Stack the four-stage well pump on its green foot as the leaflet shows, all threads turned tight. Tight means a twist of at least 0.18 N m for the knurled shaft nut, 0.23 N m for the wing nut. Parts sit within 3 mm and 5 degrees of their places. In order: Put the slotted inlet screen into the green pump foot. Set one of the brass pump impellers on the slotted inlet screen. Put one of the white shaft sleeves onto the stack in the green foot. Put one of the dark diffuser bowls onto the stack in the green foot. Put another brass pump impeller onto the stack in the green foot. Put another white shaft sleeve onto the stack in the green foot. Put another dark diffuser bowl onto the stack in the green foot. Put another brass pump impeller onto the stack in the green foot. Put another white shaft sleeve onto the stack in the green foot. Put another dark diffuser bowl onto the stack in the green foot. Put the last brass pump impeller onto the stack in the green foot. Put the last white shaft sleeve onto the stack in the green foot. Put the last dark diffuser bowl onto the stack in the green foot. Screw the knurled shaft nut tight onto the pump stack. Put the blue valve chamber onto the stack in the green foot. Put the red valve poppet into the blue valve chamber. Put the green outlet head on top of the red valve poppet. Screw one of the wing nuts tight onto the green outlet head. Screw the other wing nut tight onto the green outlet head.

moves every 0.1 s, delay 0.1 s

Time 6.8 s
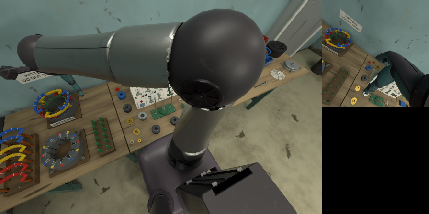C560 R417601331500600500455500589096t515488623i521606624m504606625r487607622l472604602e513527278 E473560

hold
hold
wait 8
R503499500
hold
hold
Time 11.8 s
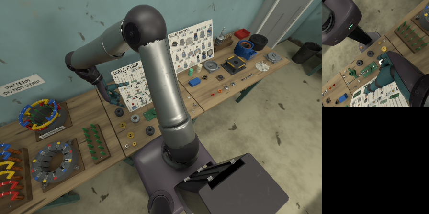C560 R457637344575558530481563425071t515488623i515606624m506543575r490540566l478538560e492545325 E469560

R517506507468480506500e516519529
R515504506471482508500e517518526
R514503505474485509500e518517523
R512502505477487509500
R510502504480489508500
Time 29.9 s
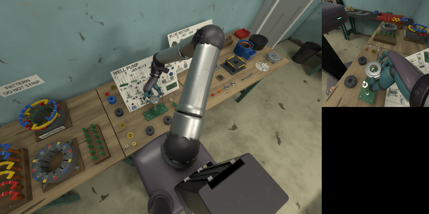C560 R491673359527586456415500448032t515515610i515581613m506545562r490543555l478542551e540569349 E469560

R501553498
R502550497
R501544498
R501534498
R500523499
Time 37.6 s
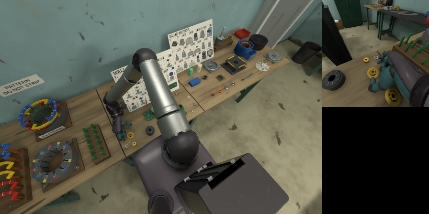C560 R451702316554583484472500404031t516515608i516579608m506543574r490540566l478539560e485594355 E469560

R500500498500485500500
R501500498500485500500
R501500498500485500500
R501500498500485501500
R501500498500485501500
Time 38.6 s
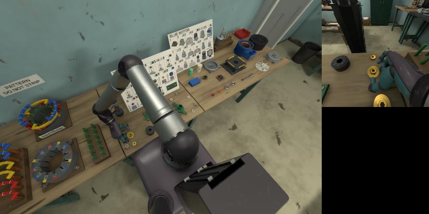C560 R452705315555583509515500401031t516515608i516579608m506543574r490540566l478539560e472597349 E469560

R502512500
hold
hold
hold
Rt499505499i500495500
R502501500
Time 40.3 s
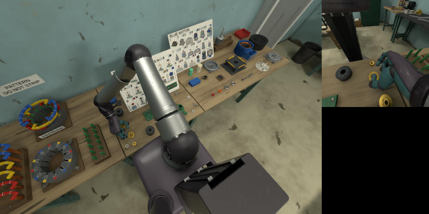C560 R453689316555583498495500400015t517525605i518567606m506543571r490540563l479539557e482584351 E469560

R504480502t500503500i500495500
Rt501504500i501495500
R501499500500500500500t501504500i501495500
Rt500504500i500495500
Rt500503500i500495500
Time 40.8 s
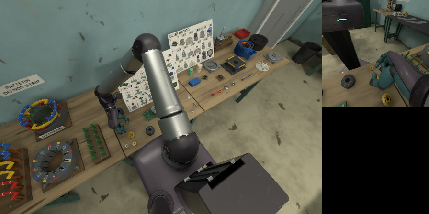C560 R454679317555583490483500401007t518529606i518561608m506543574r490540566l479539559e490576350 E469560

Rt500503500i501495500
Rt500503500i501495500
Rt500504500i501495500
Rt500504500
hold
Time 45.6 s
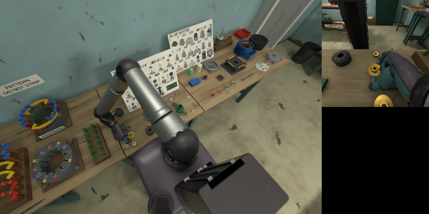C560 R453709316555583512522500402023t517520607i517573608m506543574r490540566l479539559e469600348 E469560

Rt499503499i500496499m500500498r500500498l500500498
Rt500505498i501493497m500500497r500500497
Rt500506499i501493497m500500497l501500497
Rt500504499i500496498m500500497r500500497
Rt500502499i500498499m500500497r500500497l501501497
Rm500500497r500500497
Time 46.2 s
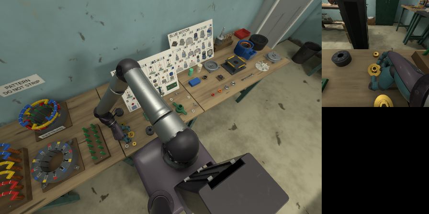C560 R453709316555583512522500402023t516520606i517573607m506544570r490540563l479539556e469600348 E469560

R501491500500503500500m500500497r500500497l500500498
R501475500500508500500t500501500m500500497r500501498l500501498
R501458501500513500500
R501445501500517500500t500503499i501495499m500501498r500501499l500501499
R502438502500520500500
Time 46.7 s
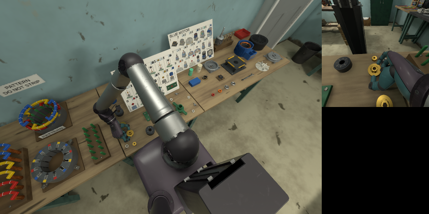C560 R453700316556583507511500401023t516520607i517573607m506544566r490541559l479541553e473594349 E469560

R504436504500522500500r499501499
R509438509500522500500t500504499r499501499
R514442515500522500500t500505499i500494499m500500499r500501498l500501499
R521448522500522500500t500506498i501493498m500500498r500501498
R527453529500523500500t500507498l500501499
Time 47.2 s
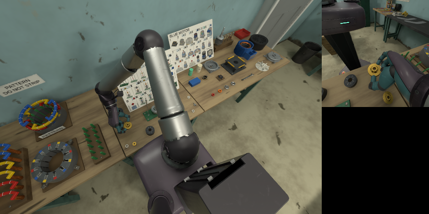C560 R456673319554583489479501402023t516520607i516573608m506545565r490542558l478541552e492572349 E469560

R532458535499523500500t500508498i501492498l500500499
R536462539499523500500i501492497r500501499
R538465541499522499500t501508498
R539466542500522499500
R539466542500522499500t501507498
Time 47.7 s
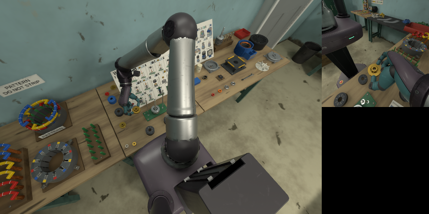C560 R470655335547583470446500416023t516520607i517573608m506545563r490543556l478542551e515558344 E469560

R540466542500522500500i501493498
R540472542500522500500t500506498i501494498m500501499
R540482541500522500500t500505499i501495499
R535503535500519500500t500506498i501494498
R525528526500514499500t500504499i501496499m500500501
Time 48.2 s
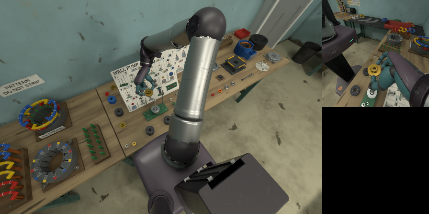C560 R485644351535583457423500436024t517520607i517573608m506545563r490543556l478542551e531552338 E469560

R514546515500508499500m500499501r500500501
R506551506m500499502r500499501l501500501
R502544501t500505498i500495498m500500501
R501534499t500506498i500494498r500500499
R500522499i501493498m500500499l500500499
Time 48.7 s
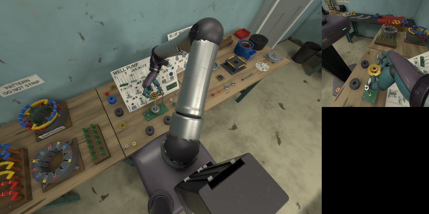C560 R491662358530583453415500447023t516520607i516573608m506545564r490542557l479542552e535562345 E469560

R500511499t500507498
Rt500505499i501495499
Rt500503499i500496499
Rm500500501r500500501l500500501
hold
Ri501496499
hold
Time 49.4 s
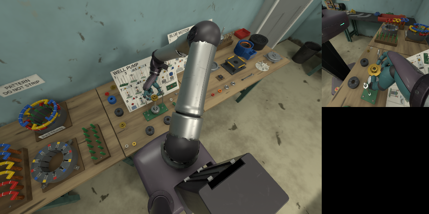C560 R491666359530583453415501447023t516520607i516573608m506545564r490543557l478542551e535565348 E469560

R500499498
hold
hold
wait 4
R500506498499499501500
R501513497499498501500
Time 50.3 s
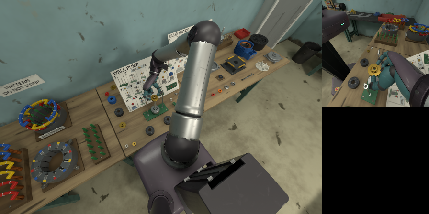C560 R491666358530583453415501447023t516520607i517573608m506545564r490543557l478542552e535565348 E469560

R501519497
R501524498
R500534498
R500545499
R500550499
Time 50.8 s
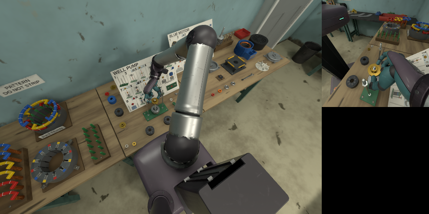C560 R491675358530583453416499446023t516520607i517573608m506545564r490543557l478542552e535571352 E469560

R500549499t501504499i500495498m500500501
R500540498t501505499m500500499
R500530498t501506498i501494498r499500499
R500517499t501507498i501493498l500500499
Rt500508498i501492498
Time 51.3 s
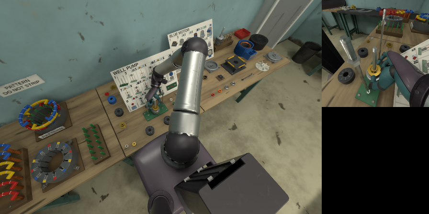C560 R491695357530583453416499445023t517520607i517573608m506545564r490543557l478542552e533585358 E469560

hold
Ri501492497
hold
Rt500506498i501494498
Rt500502500i500498500
R500499498t500499500i500501500
Rt498497500i499503500
Rt498496501i500504500
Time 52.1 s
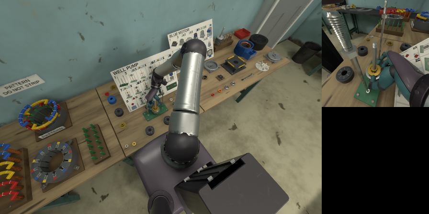C560 R491697358530583453416499445024t517520607i517573608m506545563r489543556l478542551e533587359 E469560

R501499499
Rt501499500i500502500m500500501r500500501l500500501
Rm500499505r500499502l501499504
R500499500t501500499m500500506r500498506l500499503
R496496505m500500506r500499504l501498505
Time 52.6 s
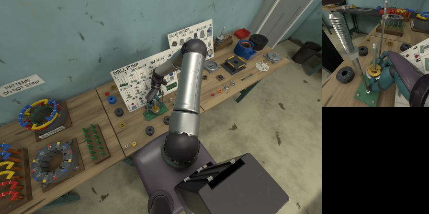C560 R491697357530583453416499445029t517516607i516577608m506544566r490542558l478541553e533587359 E469560

R493493509m500500506l500500503
R494493509t499500500r500500502l500500503
Rm500499503l501500502
Rr500500502l501500502
Rm500500501r500500502
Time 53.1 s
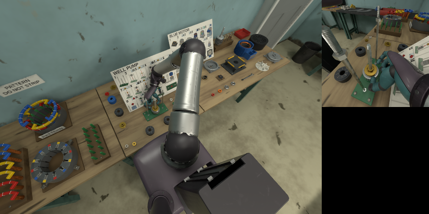C560 R490695360530583453416500446029t516516607i516577608m506543574r490541563l478540558e532587359 E469560

Rr500500502l500500501
R500497499t501505500i501495500r500499502l500499501
R500483499
R500466499i500495500
R500450499t500503500i500495500l501500500
R500440499i500496500
R501435499
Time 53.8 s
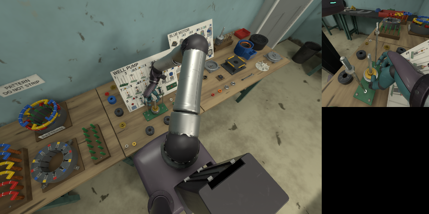C560 R489685360530583453416499445021t517521607i517571608m506544574r490540566l478539560e533579356 E469560

R500434499t501503499
R499434496t500501499i500498499
R495437492500499500500t500502500i500499500
R487449478501497500500t500501500i500497500
R477466464501495501500t500500501i500500501
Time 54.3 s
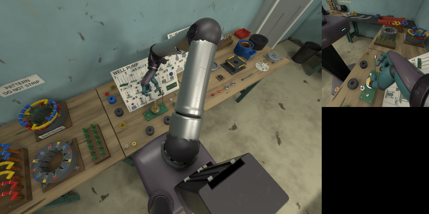C560 R489659360530583454416500445016t517524606i517568607m506544574r490540566l479539559e534561345 E469560

R470488453501493502500t501501500i500501500
R466506448502493502500
R465518447502493502500t500501500
R466522447503493502500
R466522447503493503500
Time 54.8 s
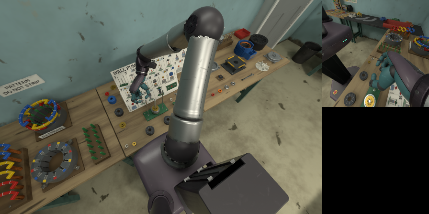C560 R476651341533585459422500437015t517526606i517568607m506544574r490540566l479539559e529552338 E469560

R466522447503493503500
R466522447502493503500
R466523448502493503500
R467525449502493503500
R468528450502493503500
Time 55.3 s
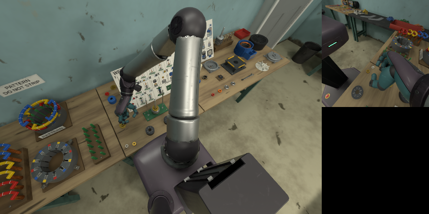C560 R462661321534587465429500430015t517526607i517568607m506544574r490540566l479539559e518554341 E469560

R472536455502494503500
R477545463502495503500
R484554474
R490558484
R496556492501500501500
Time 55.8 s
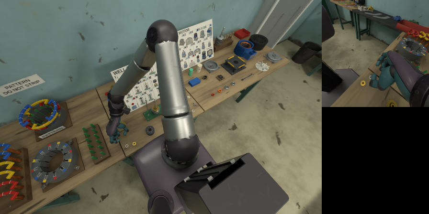C560 R449679300534589471436500423015t517526607i517568607m506544574r490540566l479539559e501566348 E469560

R500551497
R501540499
R501529499
R501516500
hold
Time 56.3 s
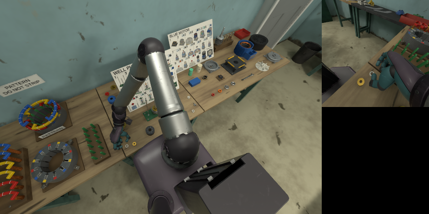C560 R448699298534590472437500423015t517526607i517568607m506544574r490540566l479539559e492584355 E469560

R501501500
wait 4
R501499500
hold
hold
hold
R501500500
hold
hold
hold
R504508498
R507516497500499500500
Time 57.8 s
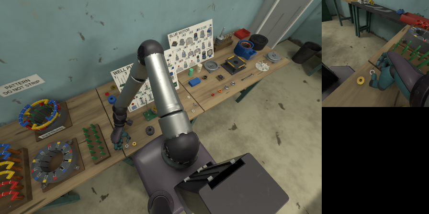C560 R448702298534590472436500423015t517526607i517568607m506544574r490540566l479539559e492585355 E469560

R507520497
R505517499
R503511499
hold
hold
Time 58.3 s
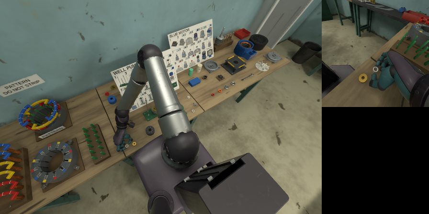C560 R450709298534590472437500422015t517526607i517568607m506544574r490540566l479539559e491591357 E469560

hold
Rt500505500i500495501
hold
Ri501495500
Ri501494500
Ri501494500
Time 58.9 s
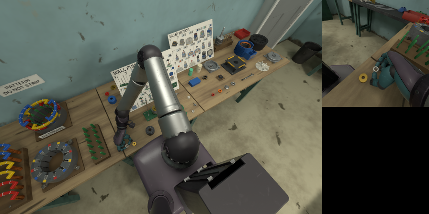C560 R450710298534590472437500422008t517530607i518563608m506544574r490540566l479539559e491591357 E469560

Ri500497500
Rt501501498i500498498m500500499
Rt501504497i501496496m500500497r500501498l500500498
Rt501507497i501494496r500500497
Rt500505498m500500497l501500497
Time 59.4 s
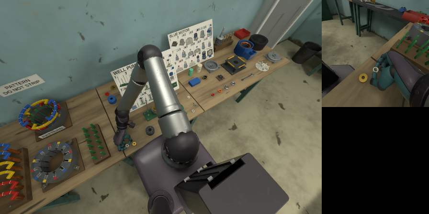C560 R450710298534590472437500422006t518531606i518560608m506544573r490540565l479539559e491591357 E469560

R501496500t500507497i501491496m500500497r500500497
R502483501m500500497r500500497l501501498
R503466503500501500500m500500497l500500498
R508451509500502500500m500500497r500500497l500500498
R513444516500504500500
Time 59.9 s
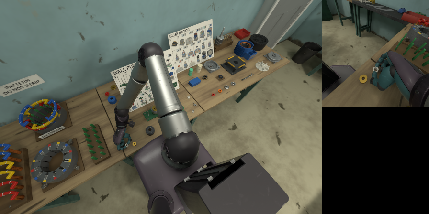C560 R450704298534590472437500422005t518532606i518560608m507544568r490540561l479540555e493587356 E469560

R520445525500506500500i502491496m500500497r500501497l500501498
R525449533500508500500
R530455540499510500500
R533459543499510499500m500501498r500501499l500501498e549465480
R534462546499511499500e544469478
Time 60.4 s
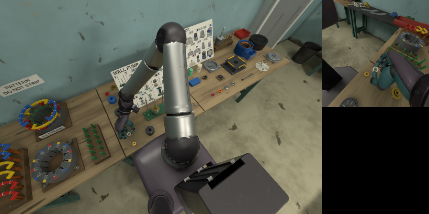C560 R458681310530590470430500429005t518532606i519560608m507544565r490541558l478541553e512566350 E469560

R534463546500511499500
R534463546500511500500i501491495r500501499
R534463546500510500500
R534463546499510500500
R534463546499511499500
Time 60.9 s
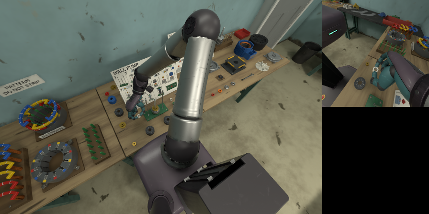C560 R472665330525590465419500441005t518532606i518560608m507545563r490542556l478541551e530553339 E469560

R534464547500511499500
R534468547500511500500
R533486545500510500500
R531507541500509500500
R522529528499506499500
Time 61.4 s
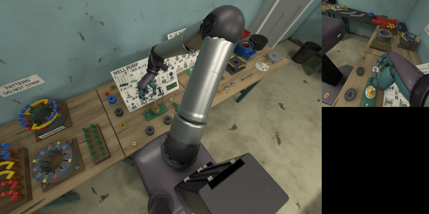C560 R486651350519590461410500456005t518532606i518560608m507545563r490542556l478541551e539549332 E469560

R512539515
R504538504500501500500
R501530499
R500517499
hold
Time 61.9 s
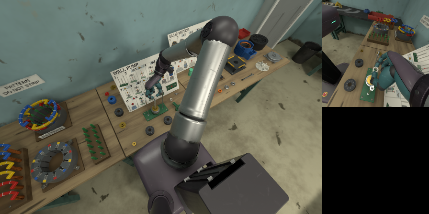C560 R492665357517590459408499461005t518532606i518560608m507545563r490542556l478541551e543559340 E469560

hold
hold
hold
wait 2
R500506498
R499513497501501499500
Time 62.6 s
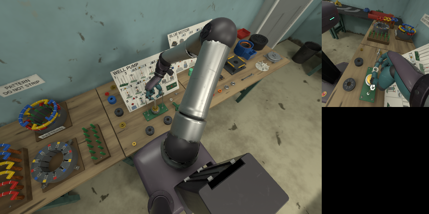C560 R492667358517590459408499461005t518532606i518560608m507545563r490542556l478541551e543560341 E469560

R499520497
R500525498
R500532498
R501539499
R501541499
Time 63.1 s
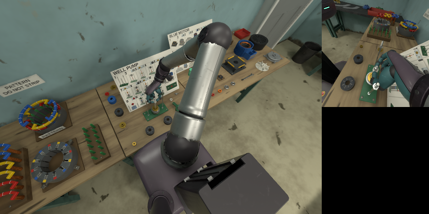C560 R492678357517590460408500462005t518532606i518560608m507545563r490542556l478541551e543565345 E469560

R501539499
R501532499
R501524499t500506497r499501500
R501513499
hold
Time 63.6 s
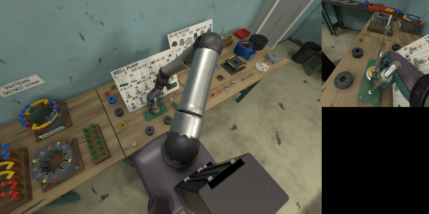C560 R492693357517590459408500462005t517532606i518560608m507545563r490543556l478541551e543576352 E469560

R501501500
hold
hold
Rt500504498i502492496
Rt500501500i501497499
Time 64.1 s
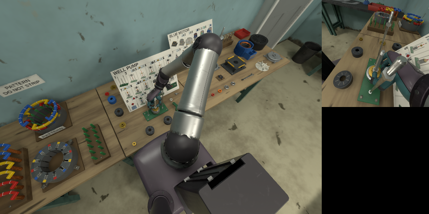C560 R492693357517590460408501462005t517532606i518560608m507545563r489543556l478541551e542578353 E469560

R501499499t500499500i500501500
R501499499t500496500i499503500
Rt500495500i499505500
Rt499486501i498518499m500499505r500498503l500500503
Rt497483510i497522510m500498507r501497504l500499503
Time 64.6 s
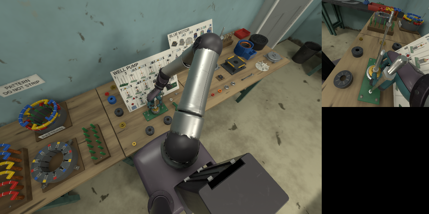C560 R492693357517590460408501462012t517528606i518565608m507545563r489543556l478541551e542577353 E469560

Rt498483511i498516510m500498508r501498507l501498506
Rt497480510i499507508m500500506l501499503
Rt497481504i500502502m500501504r500500504l500500503
R502497503t497481502i500502501l500500502
R500488508t495482500r500500502
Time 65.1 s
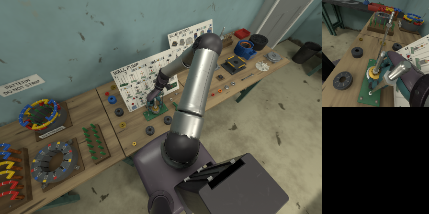C560 R492693357517590460408500462035t517514619i515585619m507543573r490540564l478540557e543577353 E469560

R498476514t493483498m500500501
R499459514l501500501
R501445507t497488496
R501437501t502497498
R500434498t504502499l500499501
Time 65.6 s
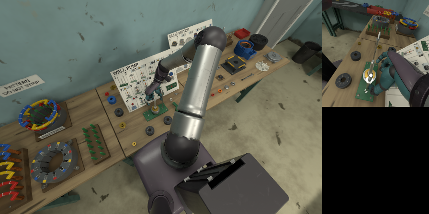C560 R491678360517590460408501462053t509497618i515586619m507544574r490540566l479540559e542570349 E469560

R500434497t505506500
R502436496499501500500t506507500
R510449491497507499500t504506500
R519460485496514499500
R527480478495519498500
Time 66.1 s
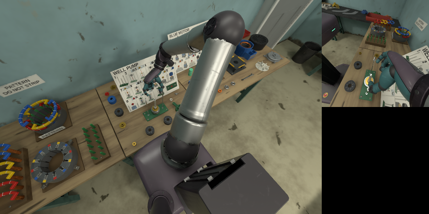C560 R492652359515590458406500466044t515506617i515586619m507544574r490540566l479539560e542553335 E469560

R531492476495521499500t500501501
R532499475494522499500
R532501475494522499500
R532503474494522500500
R531509475495521500500
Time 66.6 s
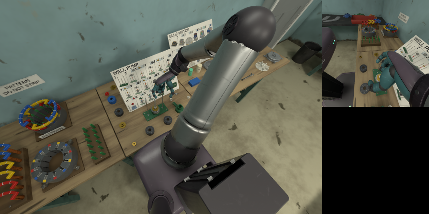C560 R505649348502586448400500498043t515507618i515586619m507544574r490540566l479539560e549544321 E469560

R524527481496516500500
R515546489498509500500
R506560495499504500500
R502564498
R500564499
